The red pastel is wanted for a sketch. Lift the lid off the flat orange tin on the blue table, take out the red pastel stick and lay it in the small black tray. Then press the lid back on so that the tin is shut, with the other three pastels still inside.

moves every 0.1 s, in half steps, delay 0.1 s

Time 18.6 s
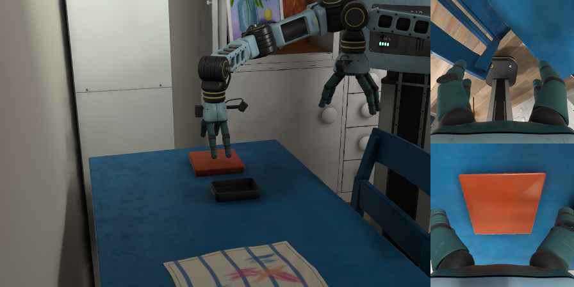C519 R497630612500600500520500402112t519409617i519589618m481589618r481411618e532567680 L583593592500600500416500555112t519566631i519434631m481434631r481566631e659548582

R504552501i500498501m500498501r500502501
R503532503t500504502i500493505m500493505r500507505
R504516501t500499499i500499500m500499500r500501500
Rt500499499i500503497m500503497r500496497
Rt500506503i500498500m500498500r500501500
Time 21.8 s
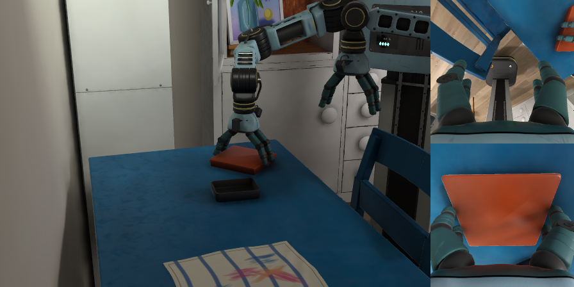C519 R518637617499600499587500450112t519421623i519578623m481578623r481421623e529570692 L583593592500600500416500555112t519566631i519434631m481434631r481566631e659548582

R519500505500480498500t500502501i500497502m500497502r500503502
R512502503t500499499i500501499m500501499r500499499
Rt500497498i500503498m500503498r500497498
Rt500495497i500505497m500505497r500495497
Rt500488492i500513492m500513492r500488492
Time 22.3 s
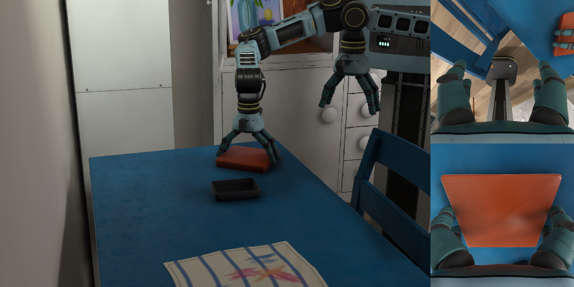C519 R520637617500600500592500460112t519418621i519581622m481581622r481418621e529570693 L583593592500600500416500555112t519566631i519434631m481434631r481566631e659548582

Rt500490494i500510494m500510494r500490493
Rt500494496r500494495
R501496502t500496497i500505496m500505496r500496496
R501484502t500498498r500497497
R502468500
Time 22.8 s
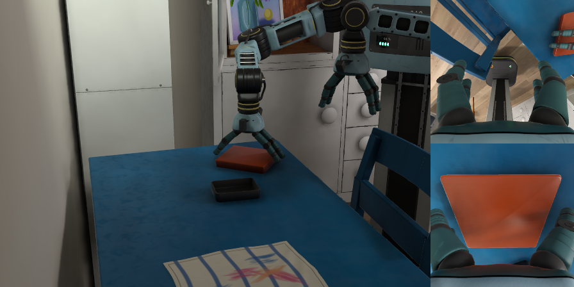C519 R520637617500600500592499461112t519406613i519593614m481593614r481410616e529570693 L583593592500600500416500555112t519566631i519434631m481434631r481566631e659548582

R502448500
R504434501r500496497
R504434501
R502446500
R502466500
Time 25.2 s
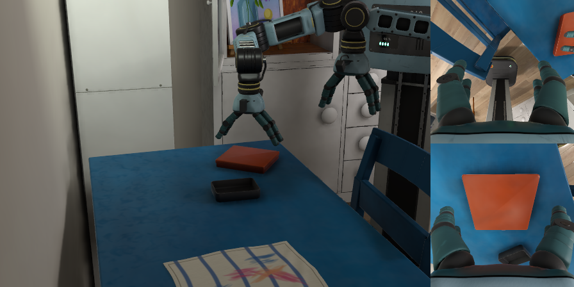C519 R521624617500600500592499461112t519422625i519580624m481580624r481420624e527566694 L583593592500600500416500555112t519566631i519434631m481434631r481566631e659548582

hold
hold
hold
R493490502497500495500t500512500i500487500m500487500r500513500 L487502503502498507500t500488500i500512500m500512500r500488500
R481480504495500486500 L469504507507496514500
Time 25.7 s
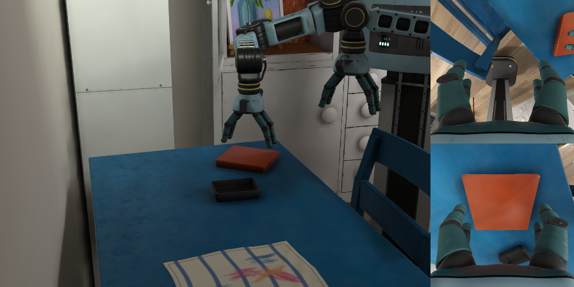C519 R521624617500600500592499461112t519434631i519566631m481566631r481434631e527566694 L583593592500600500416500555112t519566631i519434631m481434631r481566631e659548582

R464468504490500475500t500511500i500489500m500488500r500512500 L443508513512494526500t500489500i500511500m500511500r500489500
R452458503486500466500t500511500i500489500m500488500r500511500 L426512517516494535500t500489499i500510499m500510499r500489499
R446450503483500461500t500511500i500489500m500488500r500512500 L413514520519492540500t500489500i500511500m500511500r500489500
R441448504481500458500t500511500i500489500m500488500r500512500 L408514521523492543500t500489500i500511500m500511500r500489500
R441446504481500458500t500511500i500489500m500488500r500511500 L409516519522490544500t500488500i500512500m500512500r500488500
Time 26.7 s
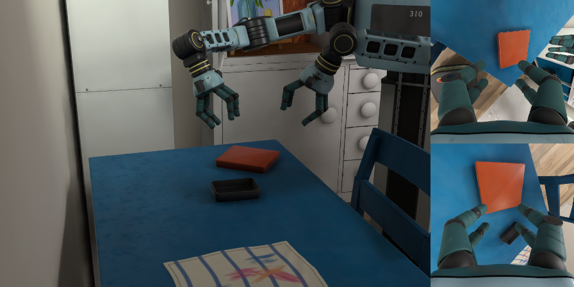C519 R503608618544588481580452464046t519469631i519531631m481530631r481469631e527561689 L550600600454586523424449539050t519532631i519466631m481466631r481534631e652560587

Rt500501500i500501500m500501500r500499500 L419538519518490537500t500489498i500516497m500516497r500484497
Rt500498500i500502500 L439530514513492530500t500499500i500501500m500501500r500499500
Rr500495501 L465518510507494520500t500503501
hold
L495502503
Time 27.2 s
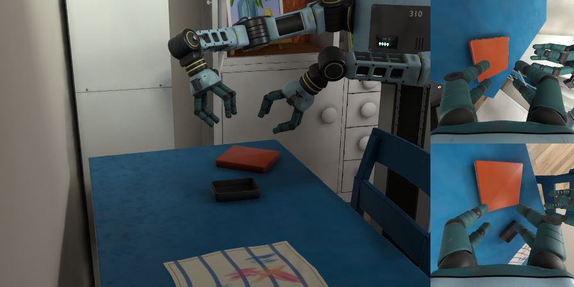C519 R502607618545587480580450465044t519470631i519530631m481530631r481470631e528561688 L535606604436571529435430529043t519530631i519471631m481471631r481529631e647569594

hold
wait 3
L504498501
L506498501
R506498501 L508496502
hold
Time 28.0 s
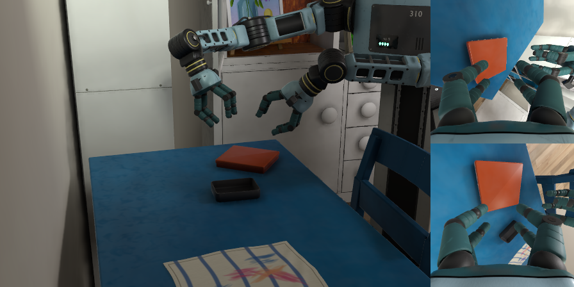C519 R502607618545587480580451465045t519470631i519530631m481530631r481470631e528561688 L535606604435571528435429529045t519531631i519470631m481470631r481530631e647569594

hold
hold
hold
R503502503 L502502500
R503514503e501512494 L502514500e495516505
R503532503e502528492 L504532501e497534505
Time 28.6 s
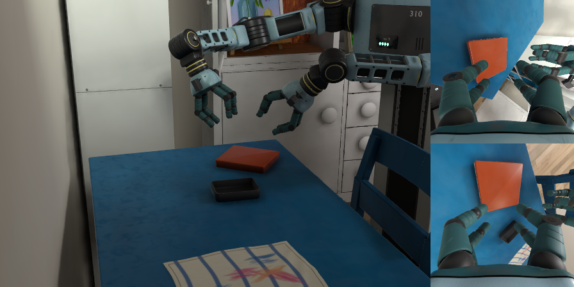C519 R502607618545587480580451465045t519470631i519530631m481530631r481470631e528561688 L535606604435571528435429529045t519531631i519470631m481470631r481530631e648569593

R504550501e502542492 L504550501e497548505
R504556501e502550492 L504556501e497552503
R504554501e502552492 L502554500e497552503
R504550501e502552492 L504550501e497552503
R504546501e502548492 L504546501e496548501
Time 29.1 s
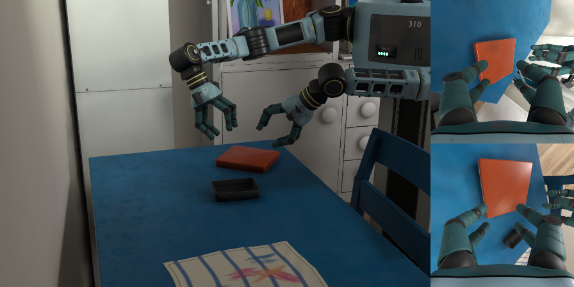C519 R502618618545587480580451465045t519470631i519530631m481530631r481470631e528571688 L535617604435571528435429529045t519531631i519470631m481470631r481530631e648579594

R504542501e501548494 L504542501e496548501
R504532501e499542494 L502532500e496542499
hold
hold
hold
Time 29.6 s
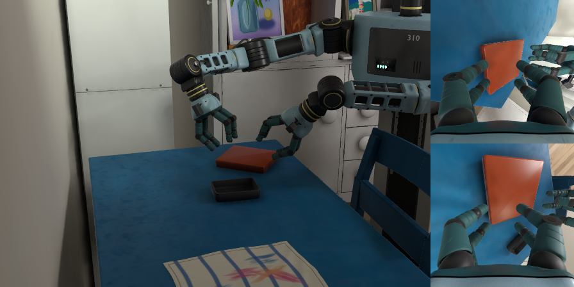C519 R502625618545587480580451465045t519469631i519530631m481530631r481470631e528578688 L535623604435571528435429529045t519531631i519470631m481470631r481530631e647587593

hold
hold
R506524501498500500500 L499526504
R508546500 L494548507498502501500
R510550500496500499500 L492552506
R510538500 L494538507
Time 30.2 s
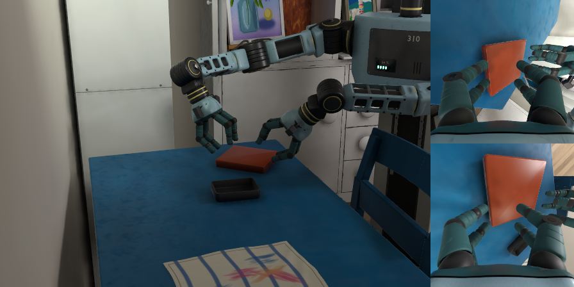C519 R503627618545587480580450466045t519469631i519530631m481530631r481470631e528579688 L535626604435571528435429529045t519531631i519470631m481470631r481530631e647588594

R508524500 L497526503
R511518498 L497518503
R515510496 L492510506
R522504493 L484506508
R529500491 L479500511
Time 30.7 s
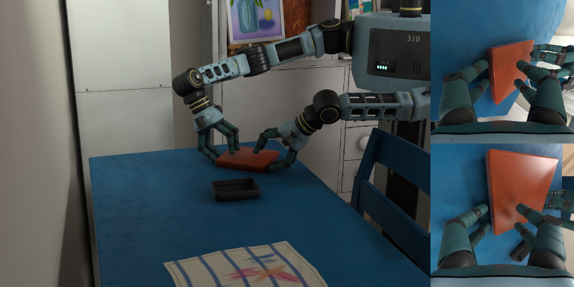C519 R504634618546586479579449466045t519469631i519530631m481530631r481470631e528582689 L533632605435571528436429530045t519531631i519470631m481470631r481530631e645590597

R529500491 L476498513
R525500492500500500500 L483498512
R520502495498500500500t500502500i500498500m500498500r500504499 L487502511498500501500i500503500m500502500
R515502497489500503500t500509499i500491499m500491499r500513498 L491502512490500508500i500505500m500504500
R514502501476500506500 L494502515478500513500i500507500m500506501
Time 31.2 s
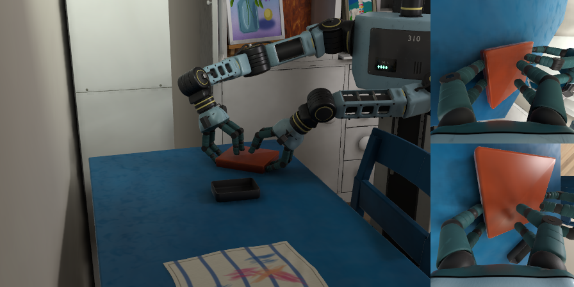C519 R507633617544587479580451466051t518463631i519530631m481530631r481462631e528582690 L530632606436572527435430530050t519531631i519465631m481465631r481530631e641588601

R516500504467500508500 L496500517469500517500i500508500m500507501
R517498504465498510500 L498498518467500519500i500509500m500507501
R516498502471498507500t500508500 L496500516475500517500i500510499m500507501
R515500497483498502500 Li500511499m500508501
R505500497495500497500 L501502504502500507500i500512499
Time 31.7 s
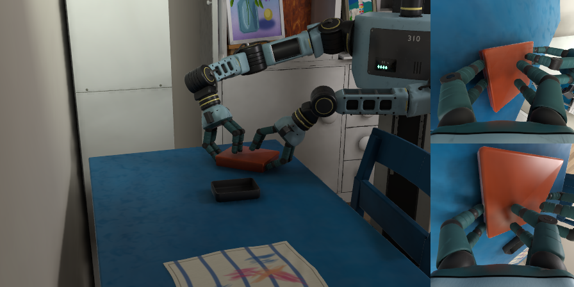C519 R507633618537586464584453474041t519465630i519522630m481522630r481463631e526584703 L530631607431571514440433543050t519531631i519464632m481466630r481530631e645588597

R494500499506500493500 L509500498512500503500i500513499m500509502
R484500500511500490500 L516500492516500500500m500508501
R482498506515498489500r500510499 L522496493519502498500i500511498m500507501
R492492525524500487500t500507499i500497499m500497499r500510499 L529490509527502492500
R503488540532500485500t500506499i500496499r500508499 L533486526533500490500i500504499m500501500
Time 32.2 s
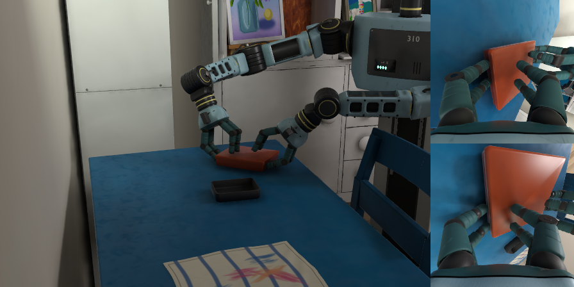C519 R505633618540586467583451472035t519471630i519522630m481522630r481472630e526584700 L532632606431570518439431539040t519531631i519474631m481473632r481530631e647589595

R507488537528500488500t500497501i500509501m500510501r500495501 L526488529527500490500i500496501m500496500
Rm500511502 Li500493501m500495499
Li500493501
Rt500498500 L505498503m500497499
Li500497500
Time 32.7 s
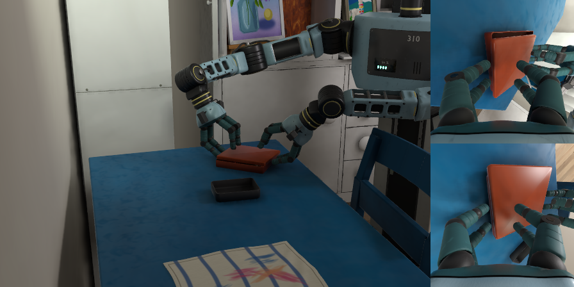C519 R505632624546586479579450465042t519471631i519528631m481529631r481471631e526582696 L536630610435571528436429529042t519531631i519472631m481471631r481530631e649590594

Lm500499500
R503498503500500502500 L503498503
R509496513493500504500 L503498515493500502500
R518494521488500505500 L502494527488500505500
R520492519488500505500 L499494529488500505500
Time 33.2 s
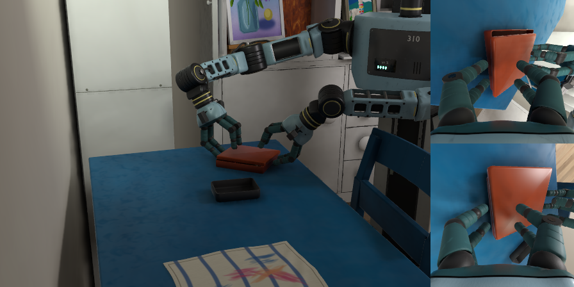C519 R506631624545587478580450466044t519470631i519530631m481530631r481470631e526582698 L536630611435571528436429530045t519531631i519469631m481469631r481530631e649590593

R520494511 L495494519
R516496502 L493498511
R513498497 L493500504
R509498498
R506496499 L500496502
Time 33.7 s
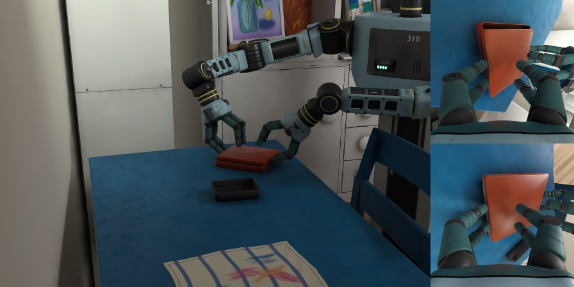C519 R509631626543587475581451468045t519469631i519530631m481530631r481468631e526582705 L535629614434571525437429533046t519531631i519469631m481469631r481530631e648589594

R503486495500500498500r500501500 L499486498502500500500i500501500
R502474492503500497500 L497474495504500499500m500501500
R507470504r500502500 L502470507i500502500m500502500
R517474525t500502500 L512472526
R528484554500500500500r500503499 L526482556500500502500i500503500
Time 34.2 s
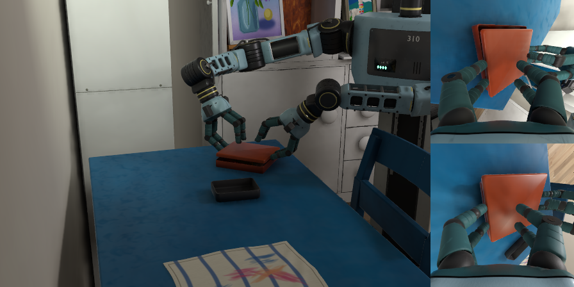C519 R509628626544586476580450467046t519468631i519530631m481530631r481468631e526581704 L535626614434571526437429532047t519531631i519468631m481468631r481530631e648588594

R536494579498500501500t500503500 L536492581498500501500m500503500
R543500595496500501500r500504499 L542502599495500503500i500504500
R546504600496498501500 L543504603m500504500
R542504589496498499500t500503500 L539506592497502503500
R536502573496498499500 L531504574498502501500
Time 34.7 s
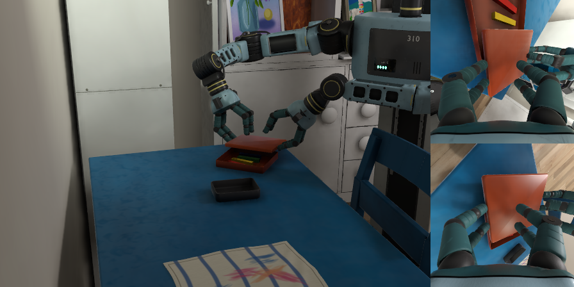C519 R516627641542587474581451468045t519469631i519530631m481530631r481469631e527577722 L542626630433571524437430533046t519531631i519469631m481468631r481530631e651588591

R526502545r500504500 L521502548
R515500524 Li500504500m500504500
hold
Rt499503500 Lm500505499
hold
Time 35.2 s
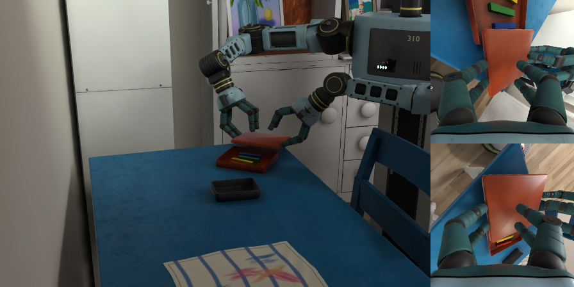C519 R519627649542586473581450469045t519469631i519530631m481530631r481468631e529572733 L545626637433571523437430534045t519531631i519469631m481469631r481530631e651590591

Rt500504499r500505500
R506500501 L501500504500500502500
R508510510496500501500 L504508515497498503500
R512520519491498502500 L510518527492498506500
R513524522491498504500t500503500r500505500 L509522529492498506500
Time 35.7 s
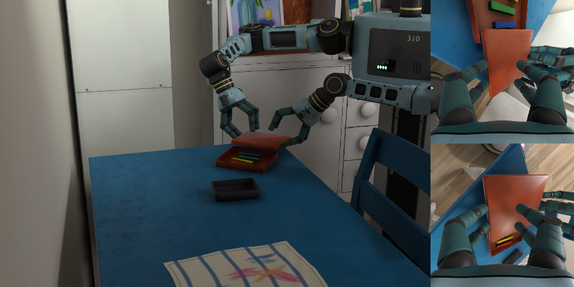C519 R519628650542586472581450470044t518470631i519530631m481530631r481469631e529571733 L546627638433571522438430535045t519531631i519469631m481469631r481530631e651590592

R510522517493498502500 L509522523i500504499
R503516511 L510514511
R497508505 L512508503
R493502504r500505499 L513502497m500504500
R490498506 L515498497i500503500
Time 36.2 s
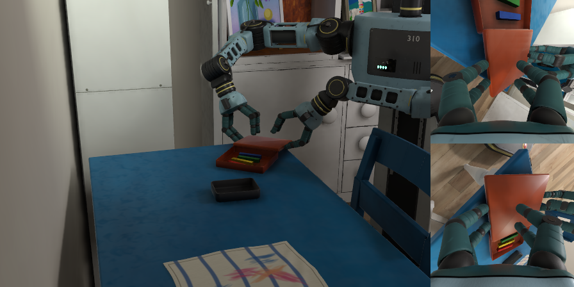C519 R520632653541586470582450472043t518471631i519530631m481530631r481471632e531569737 L548630641431570520439430536044t519531631i519471631m481471631r481530631e652592592

R490486506t500499500r500502499 L515486497i500501500m500501500
R490472506t500498500r500498500 L515476499498500500500i500498500m500497500
R495458497r500496500 L510478500
R498452483500500502500t500494500i500505500m500505500r500492500 Li500497501
R499458463498506510500t500483500i500517500m500516500r500481500
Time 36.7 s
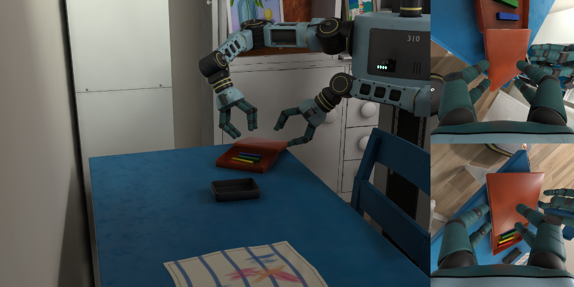C519 R518628653541586469582450472044t518470631i519530631m481531631r481471631e531568737 L550628641431570519439430537043t519531631i519471631m481471631r481530631e653591591

R499470446495512519500 Li500499500
R502484435493520527500
R501494428492524533500r500495500
R502502424489524536500
R501506420489526538500
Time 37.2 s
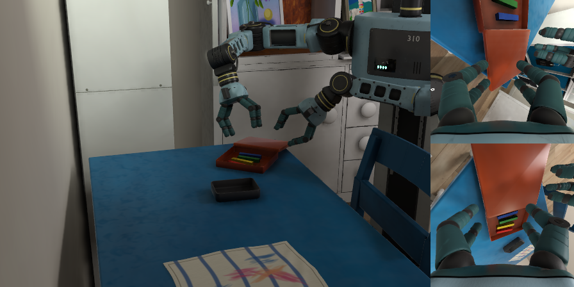C519 R517624642525590464586462464076t518454631i519546631m481546631r481454631e530570734 L550627641431570519439430537045t519531631i519470631m481470631r481530631e653591591

R503506418488526540500 L502498500
R503506418488526540500
R503506418488526540500
R503506418488526540500
R503508418489526538500
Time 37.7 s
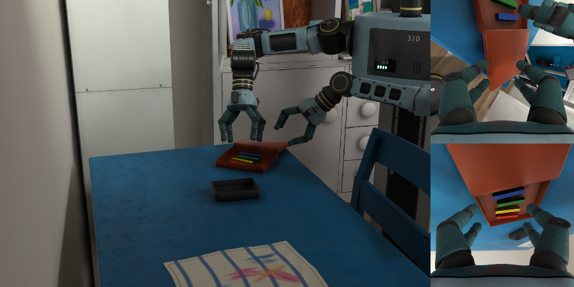C519 R516626626493590457586483451077t518454631i519547631m481546631r481453631e527575727 L550627641431570519439430537045t519531631i519470631m481470631r481530631e653591591

R502508422489524538500
R502506435490520533500
R502504449492516525500
R503500470494510517500
hold
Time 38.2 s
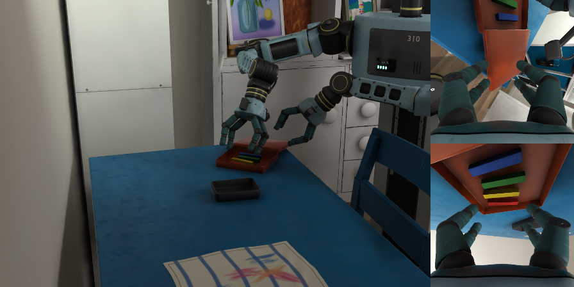C519 R515627612468583455580498440077t518454631i519547631m481546631r481453631e526583714 L550627641431570519439430537045t519531631i519470631m481470631r481530631e653591591

R503500495
R502500499500502502500
hold
hold
hold
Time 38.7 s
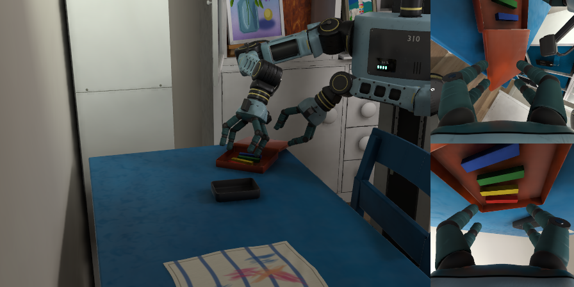C519 R515627611465582455579500438077t518454631i519547631m481546631r481453631e526584712 L550627641431570519439430537045t519531631i519470631m481470631r481530631e653591591

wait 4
R496512493500498500500
R491524485e501504488
R488530483
R488528483500498500500
R491524485
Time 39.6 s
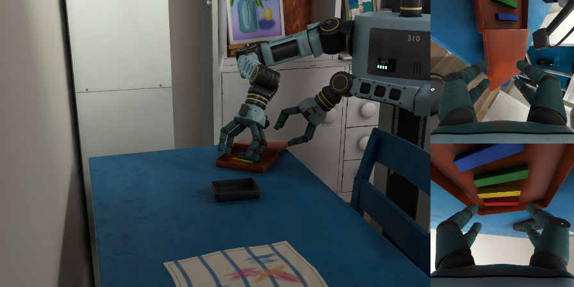C519 R513631609465582455579500439077t518454631i519547631m481546631r481453631e527585710 L550627641431570519439430537045t519531631i519470631m481470631r481530631e653591591

R493522488
hold
hold
hold
Rt500506500i500493500m500494500r500506500
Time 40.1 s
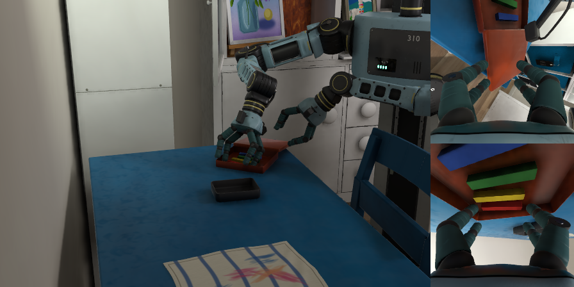C519 R511634607466582454580500439077t518454631i519547631m481546631r481453631e527587708 L550627641431570519439430537045t519531631i519470631m481470631r481530631e653591591

Rt500502500i500497500m500498500r500502500
Rt500506500i500491500m500492500r500508500
Rt500505500i500494500m500495500r500505500
Rt500505500r500505500
Rt500501500i500500501m500495500r500505500
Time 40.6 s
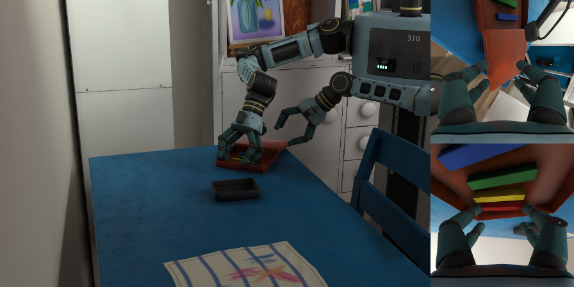C519 R511634607466582454580500439063t518460631i519540631m481539631r481461631e527587708 L550627641431570519439430537045t519531631i519470631m481470631r481530631e653591591

Rt500502500i500496500m500497500r500503500
Rt500506499i500490499m500492499r500507499
Rt500507500i500487499m500491499r500509499
R502494500
R502484500t500509499i500486498m500494499r500507499
R502466499i500487499
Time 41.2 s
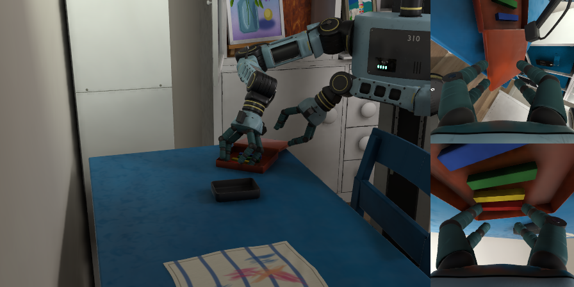C519 R511634607466582454580500439061t518461631i519538631m481529630r481471630e527587708 L550627641431570519439430537045t519531631i519470631m481470631r481530631e653591591

R503450495500498500500
R502444474500494500500t500508500i500488499m500500501r500499500
R501448447500486500500t500506500i500490499m500503501r500496501
R501464412500478500500t500504500i500492499m500505501r500495501
R499478386500472502500i500493499m500505500r500495501
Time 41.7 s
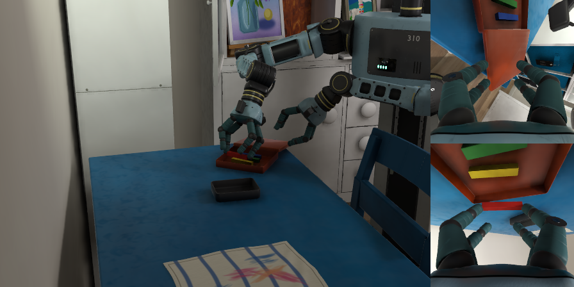C519 R511625602468582453582500443061t518461631i519539631m481528631r481471630e527585705 L550627641431570519439430537045t519531631i519470631m481470631r481530631e653591591

R500488372500470502500t500505500i500492499m500502500r500498500
R502490367500468502500t500507500i500487499m500497500r500503500
R502492367498466501500t500508499i500486499m500495499r500505499
R502496373498468501500m500495499 L504498501
R502510400498476501500i500487499
